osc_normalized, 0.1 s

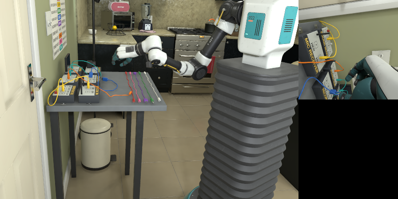R 478 -475 1027, 2 -74 -67, 95 -19 23, 14, tips 15 26 124, 16 67 125, 6 43 75, -10 40 66, -22 39 60. Base. Camera 1128 730 1338, -55 -76 -34, -82 56 6

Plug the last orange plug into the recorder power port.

[0.009, 0.009, -0.014, 0.040, 0.042, 0.083, 0.71, 0.000, 0.000, 0.000, 0.000, 0.000, 0.000, 0.000, 0.000, 0.000, 0.000, 0.000, 0.000, 0.000, 0.000, 0.000, 0.000, 0.000, 0.000]
